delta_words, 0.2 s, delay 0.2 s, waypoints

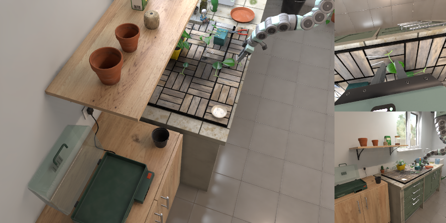R 477 1452 1486, -33 94 9, -27 0 -96, 31. Base. Camera 1510, 0 81 58, 100 0 0

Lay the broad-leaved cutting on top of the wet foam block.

R down 43 ccw 2 close 9 B500500500
